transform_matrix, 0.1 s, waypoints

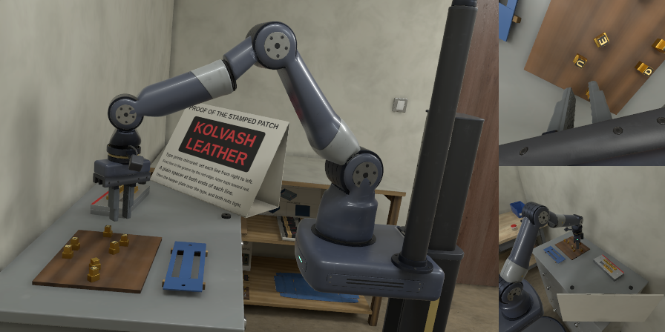R 602 135 1020, 1 0 -100, 67 74 1, 21. Base. Camera 377 1059 1379, -5 -97 -23, -99 2 11
matrix: -0.739 0.674 0.010 0.602 0.674 0.739 0.002 0.135 -0.006 0.008 -1.000 1.020; gripper: 0.021
base: 0.000 0.000 0.000

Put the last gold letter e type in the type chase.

matrix: -0.867 0.499 0.008 0.592 0.499 0.867 0.008 0.193 -0.003 0.011 -1.000 1.009
